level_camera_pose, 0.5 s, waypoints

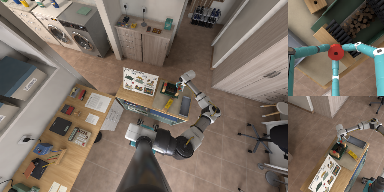R 424 1056 504, 0 100 1, 5 -1 100, 30, tips 0 -21 198, 18 11 199, -19 10 199. Base. Camera 1185, 0 93 36, 100 0 0
R606764376500600501505499600030t500500500i500500500m500500500 B500500500

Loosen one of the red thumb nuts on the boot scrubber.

R606764376501600500405501530015t500519494i476483490m528487489 B500501500
